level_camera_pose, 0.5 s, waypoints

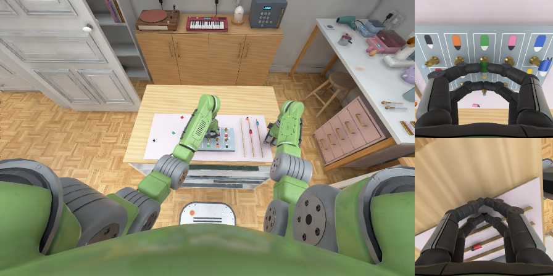R 358 757 397, -5 99 -9, -43 -10 -90, 0, tips 18 -5 147, 18 7 147, -18 7 147, -18 -6 146. L 8 723 421, 0 100 0, -100 0 5, 7, tips 19 12 130, 18 -12 130, -18 -6 130, -18 6 130. Base. Camera 783, 0 87 49, 100 0 0
R590689349495599491457490410000t500500500i500500500m500500500r500500500 L502681355500600500400500505007t500500500i500500500m500500500r500500500 B500500500

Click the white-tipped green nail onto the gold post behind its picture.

R590689350497599489476489403000t500503498i500495498m500494498r500504499 L502682355500600500400500505000t500496499i502504499m500505498r500496498
